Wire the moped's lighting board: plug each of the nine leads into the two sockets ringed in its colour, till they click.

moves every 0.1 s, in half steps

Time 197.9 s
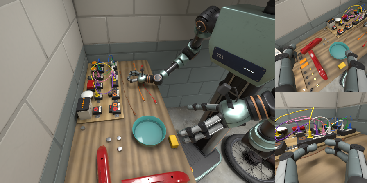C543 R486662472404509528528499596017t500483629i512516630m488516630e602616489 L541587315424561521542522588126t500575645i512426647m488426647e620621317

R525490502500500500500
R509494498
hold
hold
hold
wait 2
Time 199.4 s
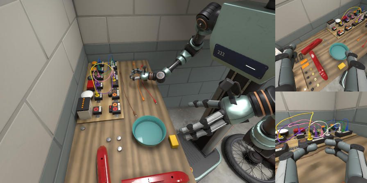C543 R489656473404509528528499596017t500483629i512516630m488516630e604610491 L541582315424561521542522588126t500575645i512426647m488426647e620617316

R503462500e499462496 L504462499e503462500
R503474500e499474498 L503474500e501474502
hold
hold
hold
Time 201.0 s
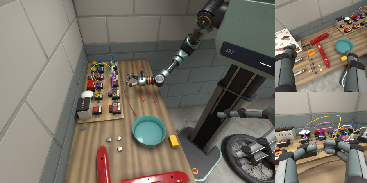C543 R482651446401509511511499599017t500483629i512516630m488516630e592605483 L561578299421561508526522594126t500575645i512426647m488426647e638612315

hold
hold
hold
hold
hold
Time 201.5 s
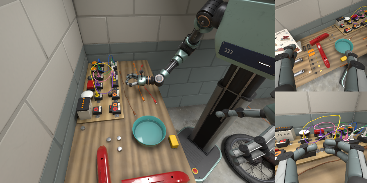C543 R482651446401509511511499599017t500483629i512516630m488516630e592605484 L560577299421561508526522594126t500575645i512426647m488426647e637612315

hold
R505492490503498500500
R510486478507492499500
R516488463526478499500
R518494456547462497500
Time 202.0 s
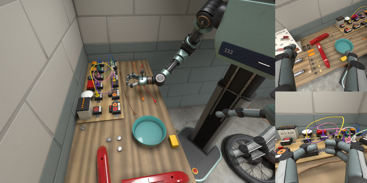C543 R483650442401509505504491600017t500483629i512516630m488516630e593604484 L560578299421561508526522594126t500575645i512426647m488426647e637612315

R518498459570450499500
R514500464581444502500
R513502468586440508500
R511504470591438515500
R511504470592438519500
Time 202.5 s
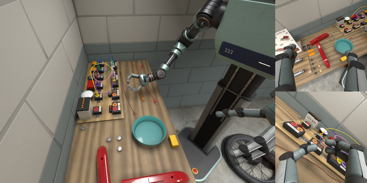C543 R487651431408517466465429561017t500483629i512516630m488516630e587594496 L560578300421561508526522594126t500575645i512426647m488426647e637612315

R511504470589438524500
R511502470586440530500
R511504470585440532500
R511502470584438537500
R511502470581434539500
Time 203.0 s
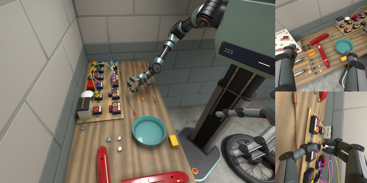C543 R490653423428534439478406473017t500483629i512516630m488516630e574582503 L560577299421561508526522594126t500575645i512426647m488426647e637612315

R510504468576430537500
R510506465574428534500
R510506465569430528500
R511504467561438522500
R508502472555446516500
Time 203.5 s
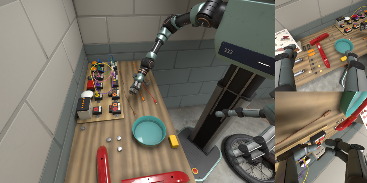C543 R492656414456559432534442426017t500483629i512516630m488516630e559573503 L560578300421561508526522594126t500575645i512426647m488426647e637612315

R508504475553448513500
R509504477554444514500
R509504477553440516500
R507502478546444514500
R507504481537452510500
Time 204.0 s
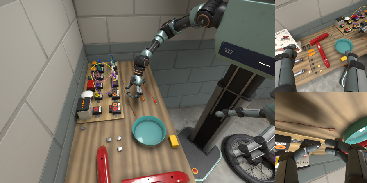C543 R494658409476583449575482436017t500483629i512516630m488516630e556582496 L560577300421561508526522594126t500575645i512426647m488426647e637612315

R507504484533456508500
R508504485531458508500
R509506482529458507500
R507508481528458502500
R507506481527456501500
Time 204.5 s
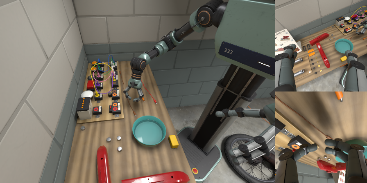C543 R495660404488593466595501467017t500483629i512516630m488516630e557599482 L560577300421561508526522594126t500575645i512426647m488426647e637612315

R507506481528454499500
R507510481526456499500
R507510478524458498500
R509510479523460496500
R509512479522460495500
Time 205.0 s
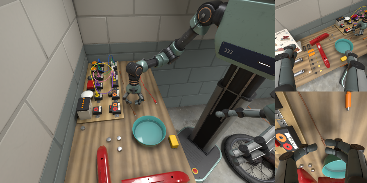C543 R497663399499599485600502506017t500483629i512516630m488516630e557611461 L560577299421561508526522594126t500575645i512426647m488426647e637612315

R511524472521458490500
R511534467518460490500
R511534472509474492500
R507528486503488497500
R504514499
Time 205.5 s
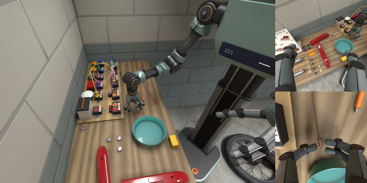C543 R499671393509600497594493532017t500483629i512516630m488516630e558615443 L560578299421561508526522594126t500575645i512426647m488426647e637612315

hold
hold
R500498500500500500500
hold
R502498499
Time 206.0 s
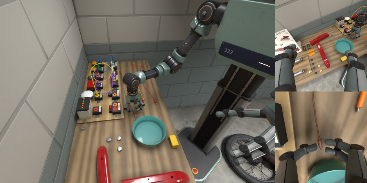C543 R499671393508600497594493533017t500483629i512516630m488516630e558615443 L560578299421561508526522594126t500575645i512426647m488426647e637612315

R503500500
R500508500500498500500
R500518500500496500500
R499524498500496500500
R500526500
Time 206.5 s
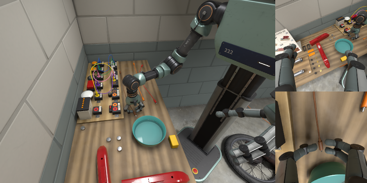C543 R499675393509600497594493534017t500483629i512516630m488516630e558615441 L560577299421561508526522594126t500575645i512426647m488426647e637612315

R500522500
R501516502
R501508502
hold
hold
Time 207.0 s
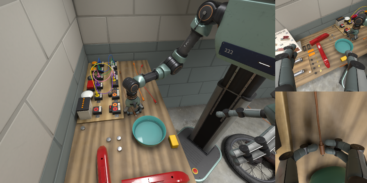C543 R498678393508600497594493535016t500483629i512516630m488516630e558615440 L560577299421561508526522594126t500575645i512426647m488426647e637612315

Rt500504501i500496500m500496500
Ri500495500m500495500
Rt500504501
Rt500503501i500495500m500495500
Rt500498501i500495500m500501500
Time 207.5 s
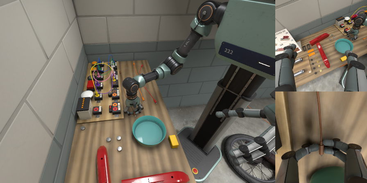C543 R498678393508600497594493535008t500487629i512512631m488513631e558615440 L560578299421561508526522594126t500575645i512426647m488426647e637612315

Ri500495500
Rt500501499i500499499m500497499
Rt500508496i500496497m500492497
Rt500513492i500493494m500489494
Rt500513493i500490494m500488494
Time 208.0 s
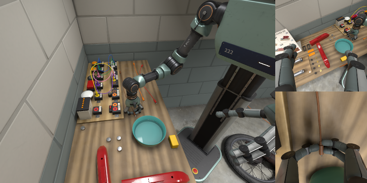C543 R498678393508600498594493535005t500488628i512509630m488511630e558615440 L560578299421561508526522594126t500575645i512426647m488426647e637612315

Rt500512493
hold
hold
R501486502501500502500
R498470507505500506500
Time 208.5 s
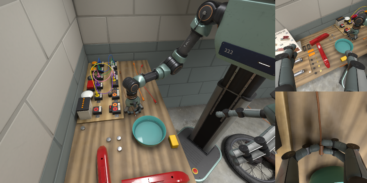C543 R498677393508600498594493535004t500489628i512509630m488511630e558615441 L560578299421561508526522594126t500575645i512426647m488426647e637612315

R485456526520500520500
R474454546534500534500
R463460558546498548500
R458468565555494556500
R458472565559486557500
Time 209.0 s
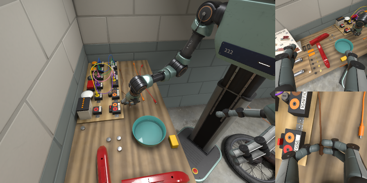C543 R489667407472590533591514539004t500489628i512509630m488511630e566618438 L560577299421561508526522594126t500575645i512426647m488426647e637612315

R457472563561480556500
R452470564566472556500
R446468569574464556500
R444468566578456552500
R442472562577450545500
